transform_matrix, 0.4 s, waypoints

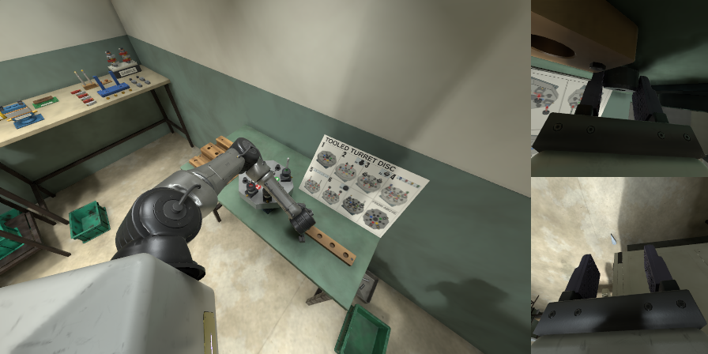R 322 -411 401, 0 0 -100, 62 -79 0, 61. L 428 412 22, 26 59 -76, -91 41 0, 41. Base. Head 75 52. Camera 179 73 770, 16 60 -78, 97 -25 0
right matrix: 0.788 0.616 0.000 0.322 0.616 -0.788 0.000 -0.411 0.000 0.000 -1.000 0.401; gripper: 0.061
left matrix: -0.311 -0.913 0.264 0.428 -0.697 0.408 0.590 0.412 -0.646 -0.001 -0.763 0.022; gripper: 0.041
base: 0.000 0.000 0.000
head: 1.315 0.899

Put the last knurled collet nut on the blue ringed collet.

right matrix: 0.788 0.616 0.000 0.322 0.616 -0.788 0.001 -0.411 0.001 0.000 -1.000 0.401
left matrix: -0.103 -0.991 0.090 0.427 -0.757 0.137 0.639 0.413 -0.645 -0.002 -0.764 0.106; gripper: 0.001
